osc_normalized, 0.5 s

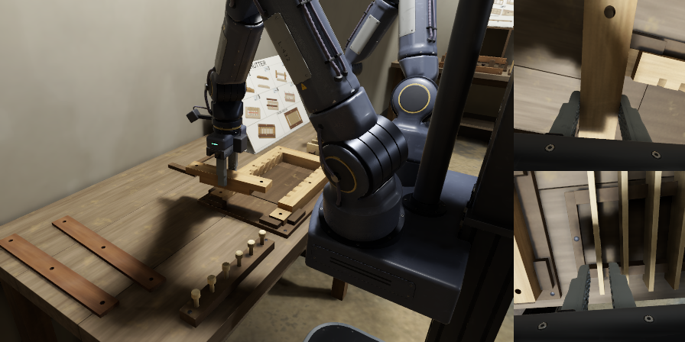R 295 -332 899, 0 0 -100, 0 -100 0, 21. L 401 122 916, 1 0 -100, 13 -99 0, 40. Base. Camera -97 773 1338, 48 -76 -44, -84 -55 2

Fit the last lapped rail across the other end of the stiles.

[0.000, -0.002, -0.001, 0.000, 0.000, 0.000, 0.62, -0.279, -0.115, -0.188, 0.002, 0.005, -0.166, 0.51, 0.000, 0.000, 0.000]
